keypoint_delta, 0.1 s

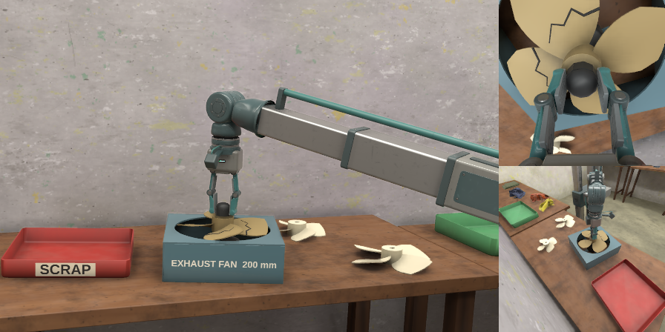R -44 388 1684, 0 100 0, -97 0 25, 33. Base. Camera 524, 1 17 99, 100 -4 0

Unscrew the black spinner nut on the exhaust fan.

R501501499466500520532500478 B500500500
